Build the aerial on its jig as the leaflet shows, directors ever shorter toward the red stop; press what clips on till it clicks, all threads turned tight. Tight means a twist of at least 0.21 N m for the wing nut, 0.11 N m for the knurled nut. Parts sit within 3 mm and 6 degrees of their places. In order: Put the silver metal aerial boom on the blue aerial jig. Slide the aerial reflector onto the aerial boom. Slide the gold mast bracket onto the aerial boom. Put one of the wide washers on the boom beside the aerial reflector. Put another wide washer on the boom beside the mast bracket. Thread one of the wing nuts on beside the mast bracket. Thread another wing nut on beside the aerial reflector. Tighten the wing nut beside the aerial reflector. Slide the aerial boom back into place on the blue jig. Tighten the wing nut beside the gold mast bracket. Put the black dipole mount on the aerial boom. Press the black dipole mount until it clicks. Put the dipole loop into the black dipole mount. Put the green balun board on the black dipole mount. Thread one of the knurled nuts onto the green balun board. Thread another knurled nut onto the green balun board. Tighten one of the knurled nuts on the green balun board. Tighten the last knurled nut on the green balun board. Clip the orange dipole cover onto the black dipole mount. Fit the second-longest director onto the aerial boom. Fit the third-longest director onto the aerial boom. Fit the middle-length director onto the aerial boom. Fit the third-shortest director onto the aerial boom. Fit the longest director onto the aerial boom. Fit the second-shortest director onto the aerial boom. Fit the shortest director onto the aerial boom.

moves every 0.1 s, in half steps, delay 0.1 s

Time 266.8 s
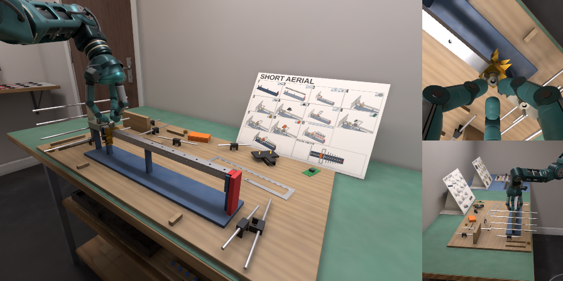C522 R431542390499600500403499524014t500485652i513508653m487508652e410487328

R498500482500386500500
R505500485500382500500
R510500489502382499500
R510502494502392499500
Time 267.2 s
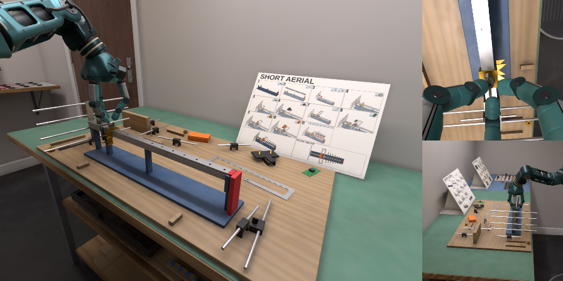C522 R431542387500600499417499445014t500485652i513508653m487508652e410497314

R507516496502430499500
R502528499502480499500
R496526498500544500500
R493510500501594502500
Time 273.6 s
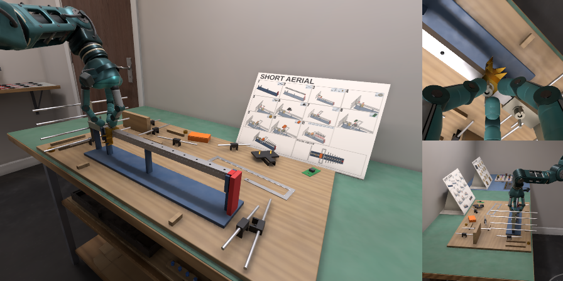C522 R430543388500600500406500535015t500484653i514508652m486508653e410488328

R512490500500408500500t500501499
R514500500500388500500
R511500507500384500500t500499500
R507500512502382499500
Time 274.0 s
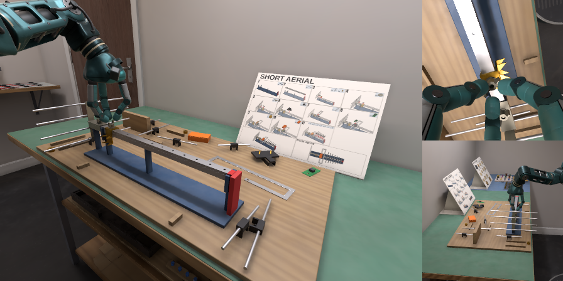C522 R432542388499600499404499473014t500485652i514508652m487508653e410493320

R503502512502390499500
R500516507502430499500
R501528502503480501500
R501526494501544502500
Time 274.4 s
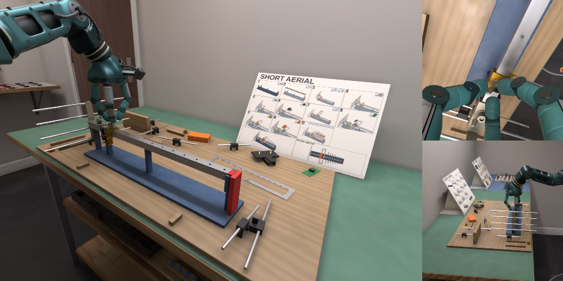C522 R432544390500600499437500422015t500485652i514508652m487508653e412497313

R503512493500594500500
R503502493500620500500m500500499
R501502494500624500500m501499499
R499500494499624498500
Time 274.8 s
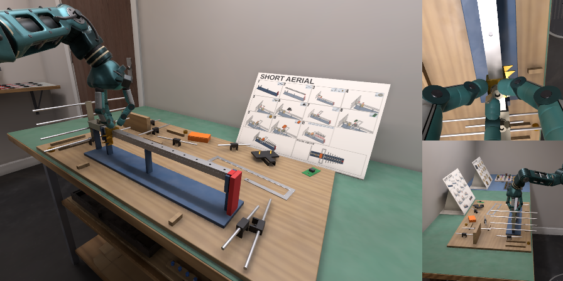C522 R433546389499600501403499476016t500485652i514508652m485509653e411495317

R499500494497616499500m502499499
R498498497497576499500i499499501
R499498498497532499500m502499499
Ri498499500m503498499
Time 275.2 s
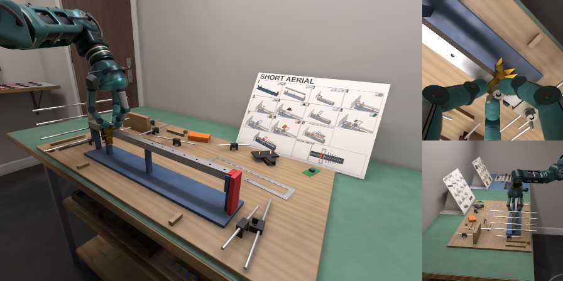C522 R433546388500600500409500541016t500485652i514508653m486508653e411486329

hold
R498500501500494500500
R500500504500462500500i498499499
R500500504500428500500m503498498
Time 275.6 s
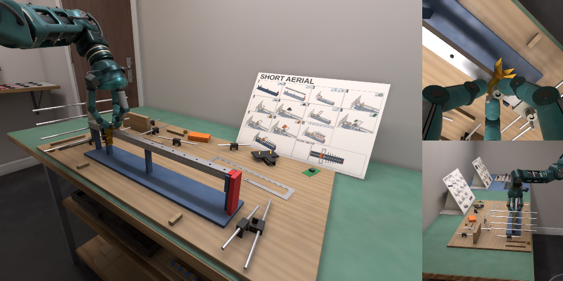C522 R433546388500600500407500538015t500485652i514508653m486508653e411486329

R500500504500412500500
R500500504500414500500i498499498
R502502503500446500500i498499498
R501502502502478499500i498499498
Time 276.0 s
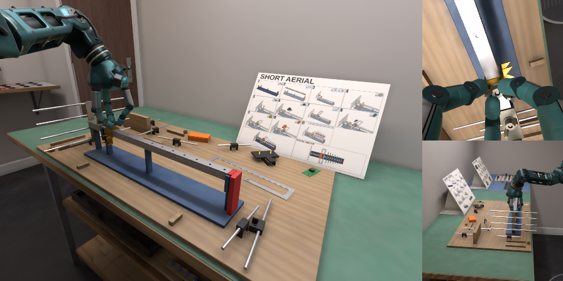C522 R433546389500600499402500478014t500484652i513508652m488507652e410493320

R500502500i498499499
hold
hold
R500484500500498500500t500505498i494497497m505497498
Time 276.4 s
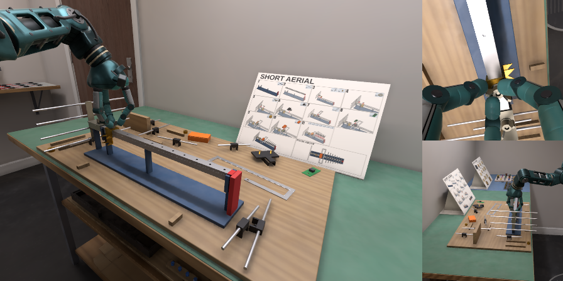C522 R433546389500600500403500476014t500484652i513508652m488507651e410494319

R498470501500488500500t500508496i490494494m509495495
R492474503501458502500t500509495i489494494m510494494
R484490501498430501500t500496502i505503503m495503503
R482500497500414500500
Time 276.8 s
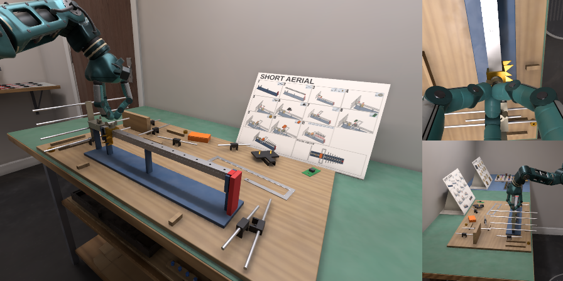C522 R431542389500600500413500451002t500490650i507504649m493504649e410496316

R485502498500416500500t500495503
R493516497500446500500
R499530498
R499526498501496502500
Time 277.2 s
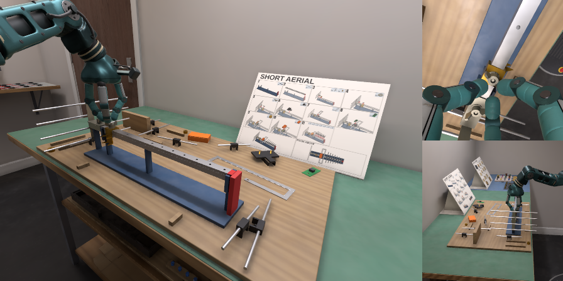C522 R429544389500600499439500421014t500485653i513507652m487507652e411498311

R500510500501504502500
R501502502500530500500
R502502503500558500500
R500502504500572500500
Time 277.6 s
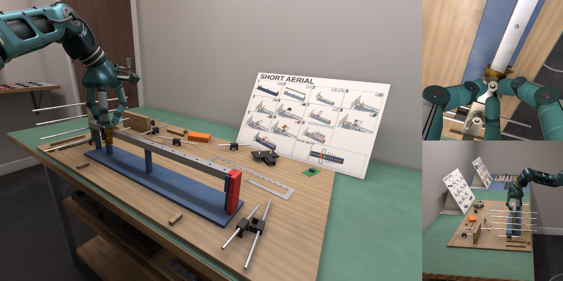C522 R429546389500600500425500434015t500484653i514508652m487507652e410497313

R503500505500576500500
R502500503499576498500
R504500502499574498500i498499500
R504500502500574500500
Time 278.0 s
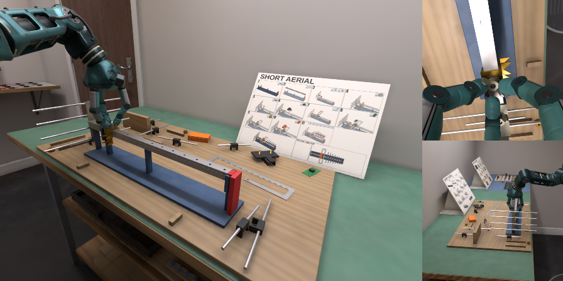C522 R430546390500600500402500482015t500484653i515508653m487507652e409493321

R504500502500574500500
R504500502498574501500i497498499
R506500501498570501500t500501499
R503500501500546500500
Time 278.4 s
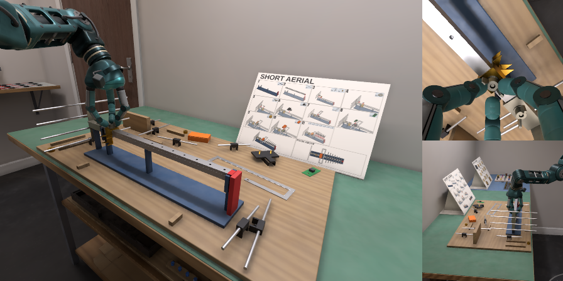C522 R431546390500600500406500534015t500484653i514508653m487507652e410485331

hold
Ri497498499
hold
R500496500t500502500
